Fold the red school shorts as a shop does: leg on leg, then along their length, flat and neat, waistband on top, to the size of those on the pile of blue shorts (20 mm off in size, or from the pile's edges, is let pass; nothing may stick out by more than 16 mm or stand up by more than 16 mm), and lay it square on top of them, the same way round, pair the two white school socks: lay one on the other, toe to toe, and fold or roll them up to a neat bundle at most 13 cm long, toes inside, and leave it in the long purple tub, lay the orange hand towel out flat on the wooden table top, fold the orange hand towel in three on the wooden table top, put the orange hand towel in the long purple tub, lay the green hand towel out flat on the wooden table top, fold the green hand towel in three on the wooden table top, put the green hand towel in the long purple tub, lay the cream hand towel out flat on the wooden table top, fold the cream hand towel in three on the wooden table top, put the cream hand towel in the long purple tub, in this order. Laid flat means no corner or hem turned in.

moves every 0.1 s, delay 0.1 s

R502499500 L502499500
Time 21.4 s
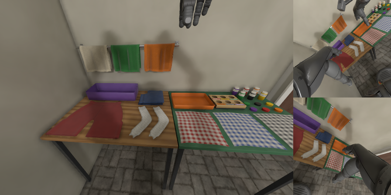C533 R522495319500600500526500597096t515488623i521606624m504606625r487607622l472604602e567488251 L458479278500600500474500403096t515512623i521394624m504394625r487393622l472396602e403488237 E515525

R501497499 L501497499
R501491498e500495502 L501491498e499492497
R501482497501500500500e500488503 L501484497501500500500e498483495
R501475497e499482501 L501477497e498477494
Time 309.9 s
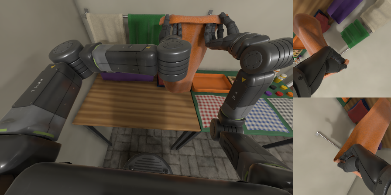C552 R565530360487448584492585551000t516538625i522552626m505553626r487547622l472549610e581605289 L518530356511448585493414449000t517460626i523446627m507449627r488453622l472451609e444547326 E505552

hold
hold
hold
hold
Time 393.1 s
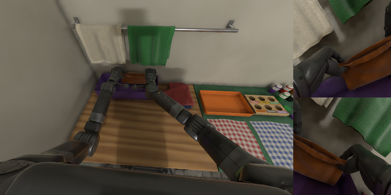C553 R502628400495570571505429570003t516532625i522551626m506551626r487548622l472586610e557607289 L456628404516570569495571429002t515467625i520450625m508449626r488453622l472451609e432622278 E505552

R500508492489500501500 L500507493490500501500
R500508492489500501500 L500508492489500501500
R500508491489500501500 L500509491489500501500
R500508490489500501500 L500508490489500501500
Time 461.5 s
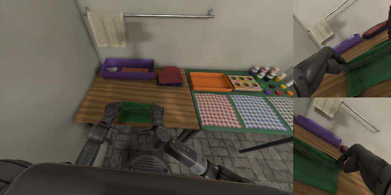C552 R509642332492580560506441580002t516536625i522552626m506554627r487547622l472549609e579629244 L459641335517580558493559420001t516462625i522446627m504445626r487453622l473451609e424626215 E505552

R499514489503500500500 L499514490503500499500m500513494
R499512490503500500500 L499512490503500500500
R500512491t504535482 L500511490503500500500
R500511492502500500500 L500511491
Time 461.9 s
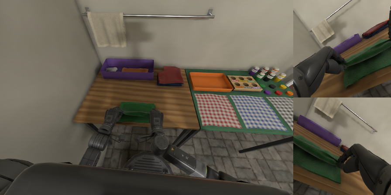C552 R508648327493577563506437577002t516536624i522552626m506554627r487547622l472549609e579629237 L458648330517577562494564423001t516462625i522446627m502446626r487453622l473451609e428623207 E505552

R500510492502500500500 L500510492501500500500t504461480
R500509493502500500500 L499509494502500500500
R500508494 L499509494
R500508495501500500500 L500507495501500500500
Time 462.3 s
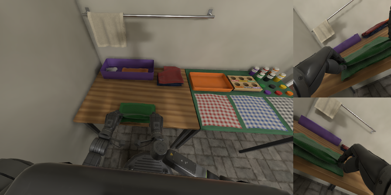C552 R508652324493575565506435576002t516537624i522552626m506555627r487547622l472549609e579629234 L458652326517575564494565425001t516462625i522446627m502446627r487453622l473451609e429622203 E505552

R500504497 L500504497
hold
hold
hold
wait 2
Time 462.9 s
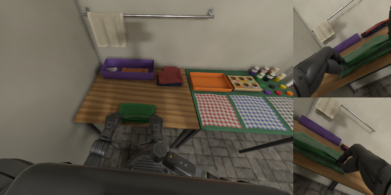C552 R508653323493575566506434575002t516537624i522552626m506555627r487547622l472549609e579629234 L458653325517575564494566425001t516462625i522446627m502446627r487453622l473451609e430621202 E505552

R500501502 L500500503
hold
R501501502
hold
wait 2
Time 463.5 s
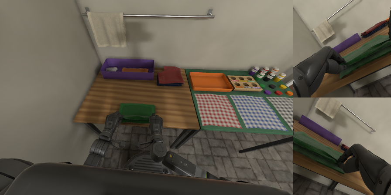C552 R508653323493575566506434575002t516537624i522552626m506555627r487547622l472549609e579630234 L458653326517575564494566425001t516462625i522446627m502446627r487453622l473451609e430622203 E505552

R500499500 L500499500
R500498499 L500498498
R500497497 L500497497
R500497496 L500497496
R500497496 L500497497
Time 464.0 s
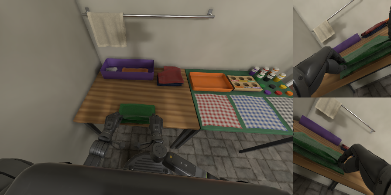C552 R508652322493575566506434575002t516537624i522552626m506555627r487547622l472549609e579630233 L458652325517575564494566425001t516462625i522446627m502446627r487453622l473451609e430621202 E505552

R500497498 L500497498
R501498499
L500499500
hold
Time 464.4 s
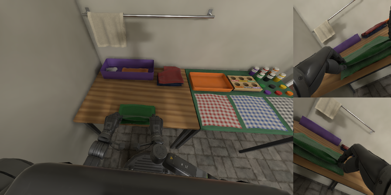C552 R508651321493575566506434575002t516537624i522552626m506555627r487547622l472549609e579629232 L458651324517575564494566425001t516462625i522446627m502446627r487453622l473451609e430621201 E505552

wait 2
Rt503532485i497479491m499488494r500502500l500501500 Lt504465482i497522490m503511494r500499500l500498500
Rt501517493i498492496m498497496r500507500l498507501 L500499501t501482492i499507497m502503497r500492500l499495500
Rt500499498i499507499m498507498r500514500l499516501 Lt500502498i499495499m502494498r500488501l499486501
Rt500493500i500511500m498510499r500512500l500516500 Lt499509499i498493498m501491499r500485500l500484500
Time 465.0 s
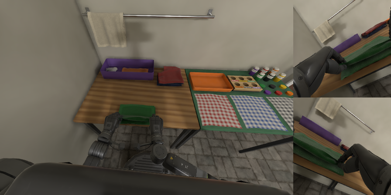C552 R508651321493575566506434575003t515537624i521553626m505556626r487551622l471553610e580629232 L458651324517575564494566425002t516462625i522445627m503444626r487449622l472448609e429620201 E505552

Rt500491500i500515500m499509499r501507499l501512499 Lt499510499i499490498m501491499
Rt500492501i500510499m500505500r500506500l501504499 Lt499509500i499491498m500494500r500494499
Rt500497501i500503500m500501500 Lt499503500i500496500m500498500l500498500
Ri500498499m500499500 Lt500500501i500500501
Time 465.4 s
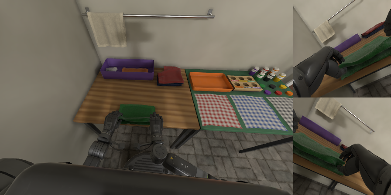C552 R508651321493575566506434575023t515528624i521567625m504565625r488563622l472567609e580629232 L458651324517575564494566425022t515472624i520434624m504435625r487436621l472434609e429620201 E505552

Rt500503500i500499500m500499500r500499500l501498500
R500499500t501509498i500497499m500498499r500496500l500496500 Lm500501500
Rt501511497i500497499m500498499 L500499500
R500499500t501507498
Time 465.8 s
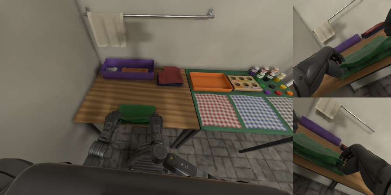C552 R508651321493575566506434575016t515533624i521564625m504564625r487562622l472564609e580629232 L458651324517575564494566425021t515471625i521435626m504435625r487436621l472433609e429620201 E505552

R500499500t500501500i500499500 L500499499
R500498499t499498501i500501501 L500499499
R500498498t499497501m500501501 L500498498
R500498496m500500501r500499500l501499500 L500497496
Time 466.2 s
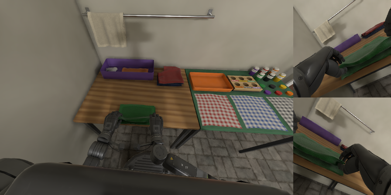C552 R508651320493575566506434575013t515536623i521564625m504563625r487560622l472563609e580629232 L458651323517575564494566425020t515471625i521435626m504436625r487436621l472433609e429620200 E505552

R499497495l501498500 L500497495
R499497494 L500497494
R500496494t500499501r500499500l500499500 L500496494
R500496495e503500499 L500496495
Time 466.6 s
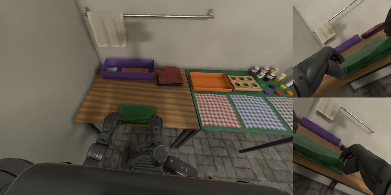C552 R507649318493575566506434575014t515534624i521564625m504563625r487559622l473561609e580629230 L457649320517575564494566425020t515471625i521435626m504436625r487436621l472433609e429618197 E505552

R500495496t500495501m500501500r500506500l500506500 L500494496
R500493497r500506500 L500493497
R500491497 L500491497
R500489497 L500489497
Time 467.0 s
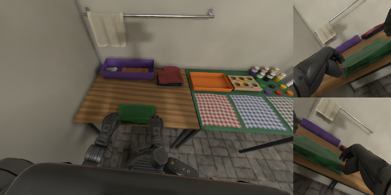C552 R507647316493575566506434575019t515530625i521564625m504564625r487564622l473566609e580629230 L457646318517575564494566425020t515471625i521435626m504436625r487436621l472433609e429617195 E505552

R500488498 L500487498
R501487499 L500486499
R501488500 L501489499
R500493500 L501494500
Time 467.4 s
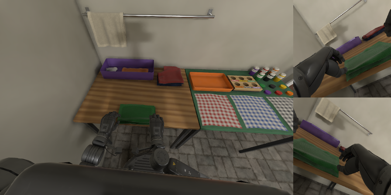C552 R507642315493575566506434575020t515529625i521564625m504564625r487565622l473567609e580629229 L457641317517575564494566425020t515471625i521435626m504436625r487436621l472433609e428616194 E505552

hold
R500500501
L500500501
Rt500498500i500502500m500502500r500502500l500502500 Lt500502500i500498500m500497501r500497500l500497500
R500500503t500493500i500508500m500508500r500507500l500507500 L501500503t500508500i500492500m500492501r500491500l500492500
R499501506t500487500i500513500m500513500r500510500l500512500 L502501506t500513500i500487500m500487500r500486500l500487500
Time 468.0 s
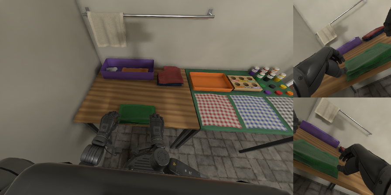C552 R507641315493575566506434575022t515528625i521565625m504565625r487566622l473568609e580629229 L457641317517575564494566425022t515472625i521434626m504434625r487434621l472432609e428616194 E505552

R498502508t500484500i500516500m500515500r500511500l500513500 L504502508t500517500i500484500m500485500r500485500l500484500
R497503508t500482500i500517500m500516500r500513500l500515500 L504503509t500517500i500484500m500484500r500484500l500484499
R497504507m500512500r500513500l501509500 L503504509m500488500
R498506507r500511500 L503506508
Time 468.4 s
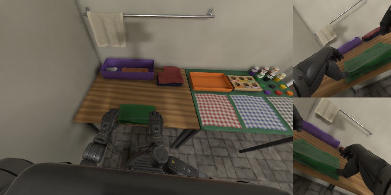C552 R506642317493575566506434575054t515512625i521582626m504581625r487578622l472583610e579630231 L458642320517575564494566425055t515488625i521418626m504418626r487417621l472415609e428617196 E505552

R499507506l500502499 L503507507
R499507505499500500500 L502508505499500500500
R499509503495500500500l500501500 L501508503496500501500
R499510502491500500500e497500505 L501510503491499501500
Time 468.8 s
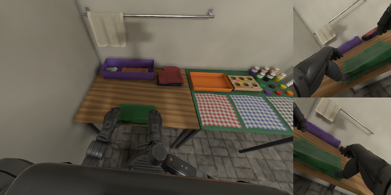C552 R506645319493575566506435576068t515505625i521588625m504588625r487589622l473588609e578630232 L459645322517575564494565425068t515495625i521412626m504411625r487411621l472410609e430619199 E505552

R500511502488501500500e497500506 L501511503488499502500
R500512503487501500500l500502500 L501512502486500502500
R500513502488500500500 L501513501488500502500
R500512501490500500500 L500512501491500501500e491503510
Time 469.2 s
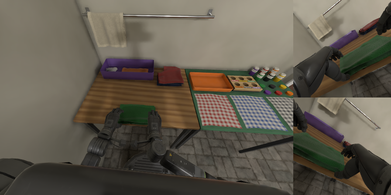C552 R505650319493584554507447584068t515505625i521588625m504588625r487589622l473589609e576630234 L459650323515584552493553415068t515495625i521412626m504411625r487411621l472410609e428621203 E505552

R501511500 L501511501495500501500e491502507
R501511500 L500511501e493500504
R501510500 L500510500e498500500
R500508501 L501508501e501500499
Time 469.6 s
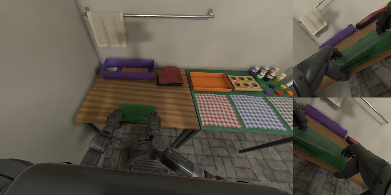C552 R505655319493589546507454589068t515505625i521588625m504588625r487589622l473589609e575631234 L459655322514589544493545411068t515495625i521412626m504411625r487411621l472410609e425622206 E505552

R500507501 L501507501e502500499
R500505501 L501505501e501500500
R501503501
hold
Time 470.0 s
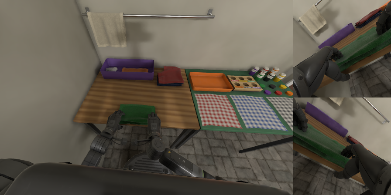C552 R505658319493588546507454589068t515505625i521588625m504588625r487589622l473589609e575631234 L459658323514588545493546411068t515495625i521412626m504411625r487411621l472410609e425622206 E505552

Lm500501500
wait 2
Rr500499499
R500501501 Li501499500
R500502500503500500500m501500500 L500502499504500499500
R500504498508500500500 L500504498508500499500
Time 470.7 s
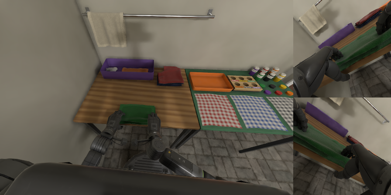C552 R505658319493588548507453588068t515505625i521588625m504588625r487589621l473589609e575631234 L459658322514587546493548412068t515495625i521411626m504411625r487411621l472410609e426622205 E505552

R500506496510500499500 L500505497510500499500
R500506496511500499500r500500501 L500504497511499499500i500501500
R500505496511500499500m500499500 L500505496511500499500m499502500
R500505496511500500500 L500505496511500499500
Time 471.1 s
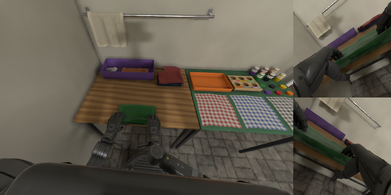C552 R505660318495580559506441580069t515505625i521589625m505590625r487589621l473589609e575631231 L459660321515580558494559420069t515495625i522411626m504411625r487411621l472410609e431621201 E505552

R499505496510500500500m499498500 L500504497510500500500i499501500
R499505496510500499500 L500505497510500500500
R500504496511500499500m499497500 L500505497511500499500m500503500
R500505496511499499500 L500504496511500499500
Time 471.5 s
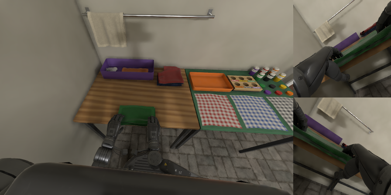C552 R505661317496570571506429571069t515505625i521589625m504590625r487589622l473589609e575631230 L459661320516570569494571430069t515495625i521411625m503411625r487411621l472410609e437620198 E505552

R500505497511500499500m500497500 L499504496510499499500
R499504497511500499500r501499500 L500504497510500499500m501502499
R499504496510500500500m500497500 L500504497511500499500m501502499
R499504496510500500500 L500504497511500499500e501503505
